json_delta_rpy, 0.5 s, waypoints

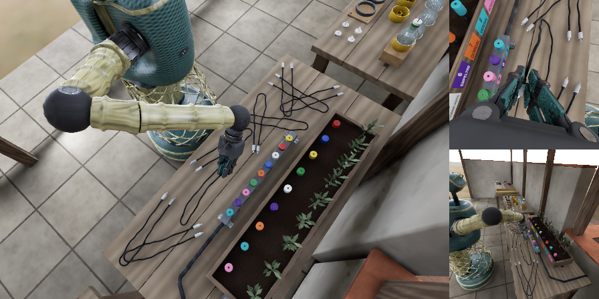R 686 -350 124, 11 -53 -84, -98 9 -19, 11. Camera 931 -605 1100, -28 30 -91, 81 59 -5

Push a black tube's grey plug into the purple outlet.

{"arm": {"position": {"x": 18.4, "y": -11.0, "z": 23.8}, "rotation": {"roll": -32.1, "pitch": -6.9, "yaw": 16.0}, "grip": 0.00}}
